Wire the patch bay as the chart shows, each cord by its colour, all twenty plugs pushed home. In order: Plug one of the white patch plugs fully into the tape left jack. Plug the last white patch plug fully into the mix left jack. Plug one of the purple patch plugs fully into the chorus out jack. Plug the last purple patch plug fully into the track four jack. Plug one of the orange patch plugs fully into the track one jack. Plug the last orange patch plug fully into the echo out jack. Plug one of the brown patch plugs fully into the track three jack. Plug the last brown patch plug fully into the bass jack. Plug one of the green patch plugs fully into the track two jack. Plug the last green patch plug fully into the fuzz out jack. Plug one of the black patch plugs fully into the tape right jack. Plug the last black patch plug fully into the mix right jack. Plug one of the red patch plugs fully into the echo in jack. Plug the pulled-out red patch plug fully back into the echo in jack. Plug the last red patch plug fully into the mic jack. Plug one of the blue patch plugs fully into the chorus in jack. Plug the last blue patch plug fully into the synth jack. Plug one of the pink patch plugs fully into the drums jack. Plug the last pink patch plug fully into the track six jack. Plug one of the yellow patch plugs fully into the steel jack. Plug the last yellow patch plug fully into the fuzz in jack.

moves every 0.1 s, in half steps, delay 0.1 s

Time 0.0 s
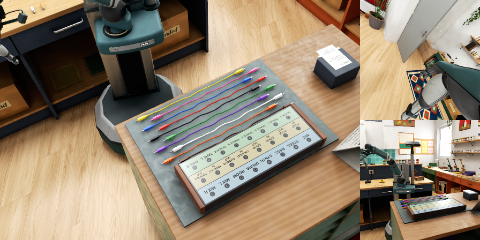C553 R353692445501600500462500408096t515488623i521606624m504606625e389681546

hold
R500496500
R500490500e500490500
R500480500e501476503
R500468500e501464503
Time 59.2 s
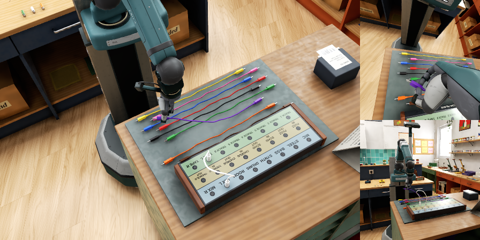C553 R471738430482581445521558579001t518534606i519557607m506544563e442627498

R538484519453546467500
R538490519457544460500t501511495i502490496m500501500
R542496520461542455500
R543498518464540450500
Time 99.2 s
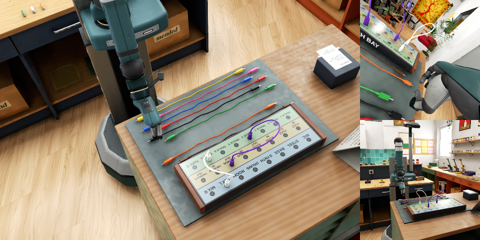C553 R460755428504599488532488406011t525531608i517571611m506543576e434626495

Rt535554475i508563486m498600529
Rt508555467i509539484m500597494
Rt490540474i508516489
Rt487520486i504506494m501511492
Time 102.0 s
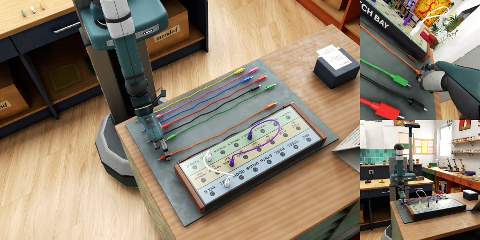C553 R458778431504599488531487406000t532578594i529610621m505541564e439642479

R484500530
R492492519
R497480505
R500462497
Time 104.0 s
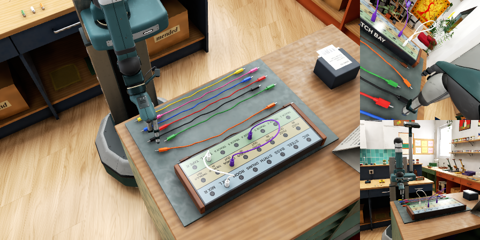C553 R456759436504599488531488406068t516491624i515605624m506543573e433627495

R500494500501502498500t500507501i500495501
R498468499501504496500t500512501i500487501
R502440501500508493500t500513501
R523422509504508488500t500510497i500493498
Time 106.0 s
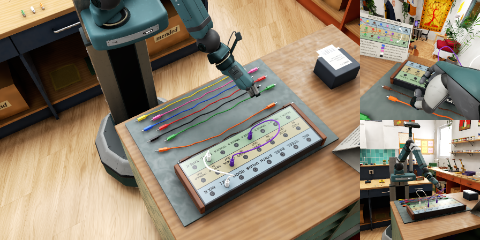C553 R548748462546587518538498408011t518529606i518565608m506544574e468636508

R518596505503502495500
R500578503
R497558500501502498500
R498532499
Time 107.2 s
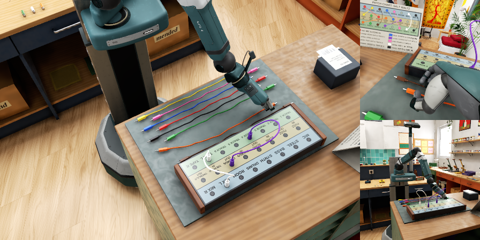C553 R560771467548585522541500409012t517528607i518566608m506544574e482654504

R509534504
R511532505498498499500
R507522505
R500514503500500500500
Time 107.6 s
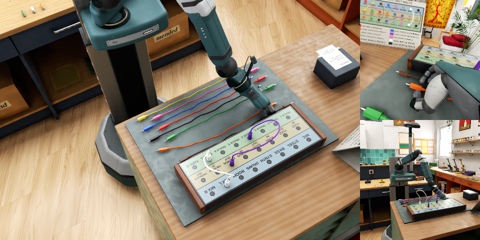C553 R562778467548585522542500409012t517528607i518566608m506544574e484659503

R500506500
hold
hold
Rt500505500i500495500
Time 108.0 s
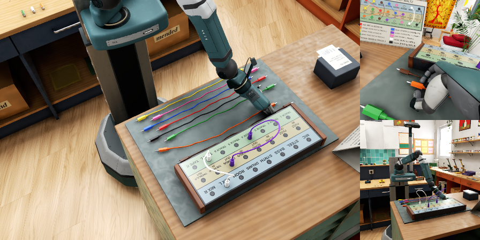C553 R562779468548585522542500409012t517528607i518566608m506544574e485660503

R500504500
Ri500495500
Ri501495500
Ri501495500
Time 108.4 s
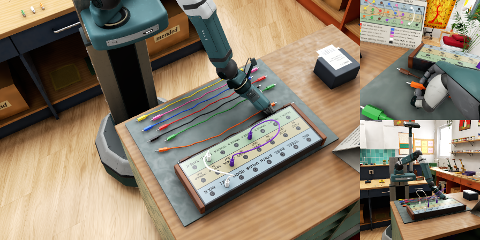C553 R562779467549585522542499409005t518532606i518562608m506544574e485660503

Rt500498500i501494500
Rt500496500i501494500
Rt500503499i500496498m500500499
Rt501509496i501493495m500500497
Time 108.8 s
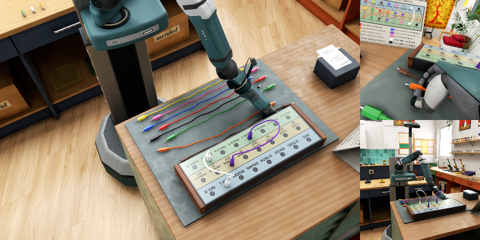C553 R562779467549585522542499409004t518531606i519556608m506544574e485660503

Rt501513495i502491494
Rm500500497
Rt501511495m500500497
Ri500490494m500500497
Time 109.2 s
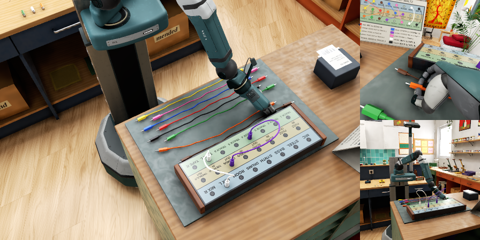C553 R562779468548585522542500409002t518533607i521557608m506544569e485660503

Rm500500497
R500500500t501511494m500500497
R497496500
R500486500i502490495m500500497
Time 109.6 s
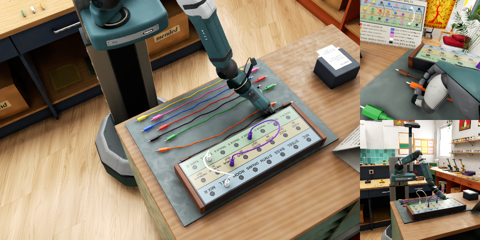C553 R562779468548585522542500409001t518534606i519556607m506544566e485659503

R500472500t500508496i501493496m500500497
R498472499t500505498i501495498
Rm500501498
R502496501
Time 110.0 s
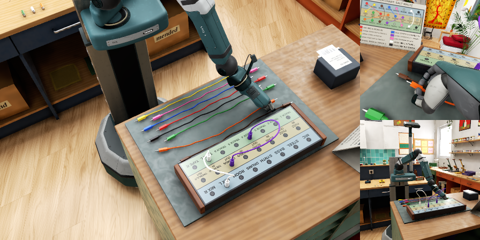C553 R561775467548585522541500409001t518534607i519556608m506544563e483656503

hold
hold
hold
R505470511497496500500
R512440525494490501500
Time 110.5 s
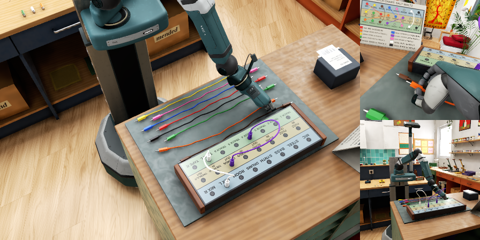C553 R562774468548585522542500409002t518534607i519556608m506545563e482654504

R519418550490482503500t500506497i501494497
R524416566485472507500t500505497i501495497
R521420567474462509500i501494497
R508428555463456511500t500507497i501493497
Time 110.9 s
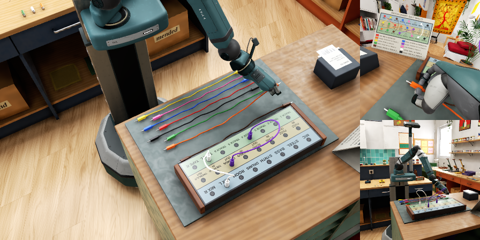C553 R566758478542588521556493417002t518534606i519556608m506545563e478642513

R484444523452454515500t500508496i501492496
R466458493446454518500t501509495i502491495
R454466475440456519500t501510495
R451468473439456521500t500507497i501494496
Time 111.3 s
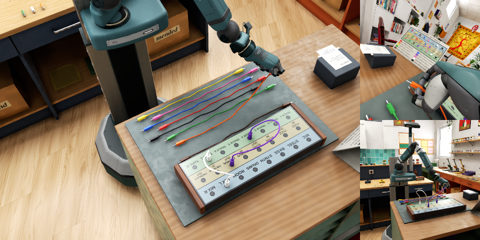C553 R561747480528596499581476446001t518534606i519556608m506545563e470634516

R449468471438458522500t500505498i501495497
R451468468438458522500
R455472466438460522500
R462474463438462525500
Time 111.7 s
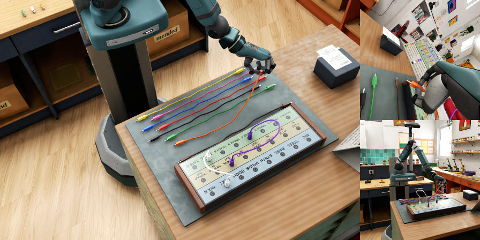C553 R550740472520591462595474486001t518534607i519556608m506545563e463628518

R479478453438462525500
R505486445441464524500
R552500434455474519500
R594514429472482512500t501507497i501493496
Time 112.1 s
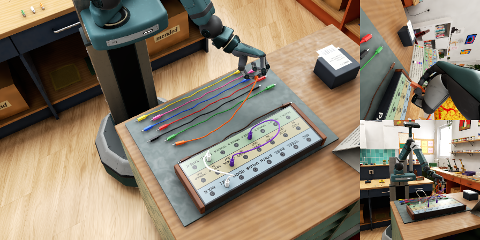C553 R551735459520569430597494522001t518534607i519556608m506545563e465630515

R613532430485490507500t501508496
R609546435490494503500t501509496i501491495
R580560449494498501500t501510495i502490494
R549570461t501511494
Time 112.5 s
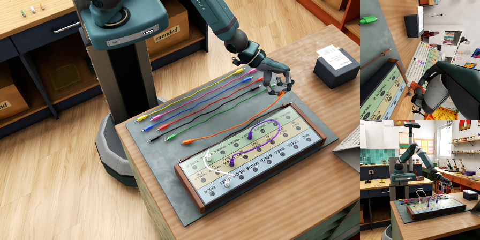C553 R572744445520564426596500527001t518534607i519556608m506545563e478647506

R524566473
R512552484500502497500i500489493
R505528493
R500510500t501507496i497492495
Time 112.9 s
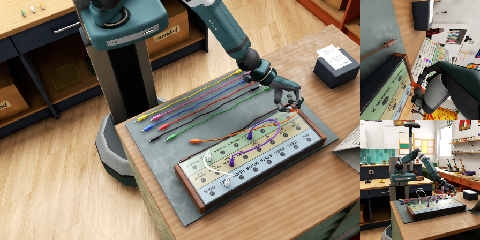C553 R575755441520563425597500526001t518534607i525555608m506545563e483657503

R499500502500500500500t502505498i494495497
Rt502505497
Ri498495497
hold
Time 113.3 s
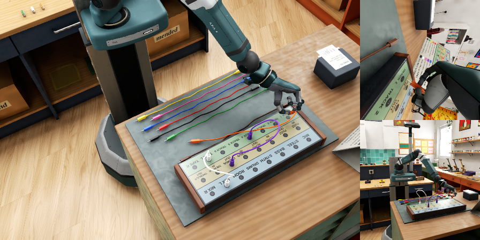C553 R575755441520563425597500526001t519534606i519556608m506545563e483657503

hold
hold
hold
hold
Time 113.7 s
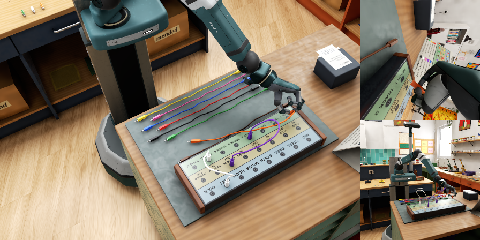C553 R575755441520563425597500526001t519534606i518556608m506545563e483657503

R497504500492496497500
R497508500485494497500
R497512500481492496500
R497512500482494495500
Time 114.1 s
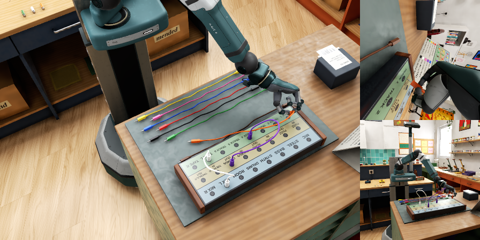C553 R575756441524556421596500529001t519534606i518556608m506545563e484659502

R497510500488496496500
R499510502
R499508502
R500506500
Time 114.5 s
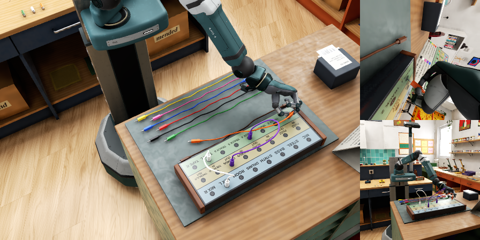C553 R575758441527551418595500531001t519534606i518556608m506545563e485661502

hold
R499502502
Rt500506498i501493496
Rt501507497i502492495
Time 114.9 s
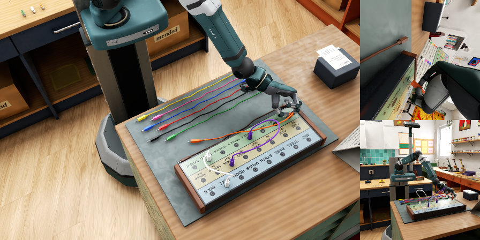C553 R575758441527551418595500531001t519534606i518556608m506545563e485661502

R500502500t501508496i502491494
Rt501510495
Rt501511495i502490494
hold
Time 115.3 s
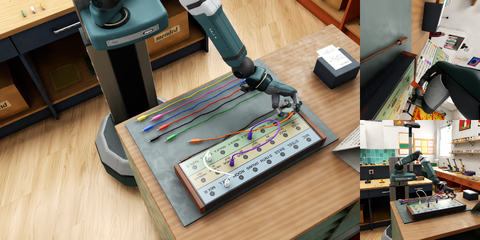C553 R575758441527551418595500531001t519534606i519556608m506545563e485661502

R499504502503502502500i502489493
R498506503509502504500
R497506505512504504500
R497506508514504505500
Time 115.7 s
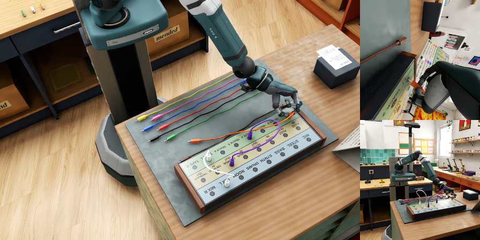C553 R575758441525555420595500530001t518535606i520557608m506545563e485660502

R497506510514504505500
R496508512514504505500
R496508512514504505500
R498510513514504505500
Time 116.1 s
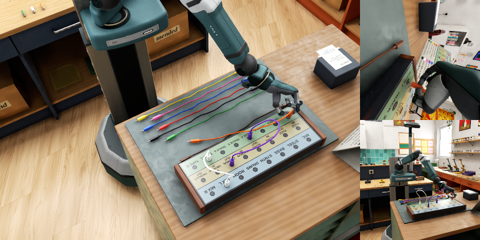C553 R575759443521562425596500527001t517534607i519557609m506545563e484659503

R497510510509502504500
R497512508
R499508502502500501500
R498508499
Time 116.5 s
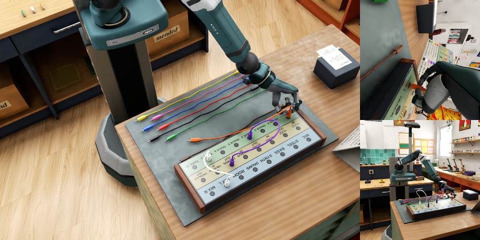C553 R574760445519566428597500525002t517534607i520557608m506545563e484659503

R499508494502502501500
hold
hold
hold
